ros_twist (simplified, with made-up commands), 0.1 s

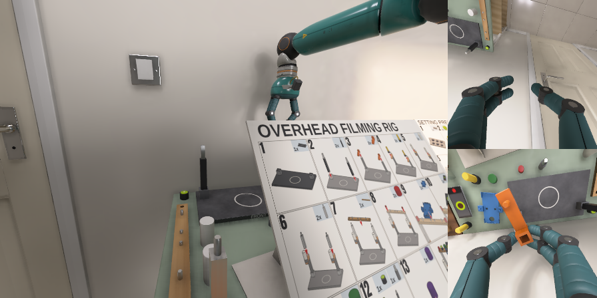R 413 -588 244, 4 1 -100, 62 79 3, 12, tips 0 -14 145, 12 17 146, -12 13 146. L 576 -2 532, 38 -18 -91, 42 91 0, 28, tips 0 23 145, 12 -22 147, -12 -22 147. Base. Head -46 11. Camera 170 -67 268, 69 -71 -18, -72 -70 0

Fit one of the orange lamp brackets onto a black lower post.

right_twist: {linear: {x: 0.005, y: -0.062, z: -0.077}, angular: {x: 0.04, y: -0.03, z: -0.74}}
right_gripper: {position: 0.000}
right_thumb: {thumb_x: 0.000, thumb_y: 0.000, thumb_z: 0.000}
right_index: {index_x: 0.000, index_y: 0.000, index_z: 0.000}
right_middle: {middle_x: 0.000, middle_y: 0.000, middle_z: 0.000}
left_twist: {linear: {x: 0.000, y: 0.000, z: 0.000}, angular: {x: 0.00, y: 0.00, z: 0.00}}
left_gripper: {position: 0.028}
left_thumb: {thumb_x: 0.000, thumb_y: 0.000, thumb_z: 0.000}
left_index: {index_x: 0.000, index_y: 0.000, index_z: 0.000}
left_middle: {middle_x: 0.000, middle_y: 0.000, middle_z: 0.000}
cmd_vel: {linear: {x: 0.000, y: 0.000}, angular: {z: 0.00}}
head: {pan: 0.00, tilt: 0.00}
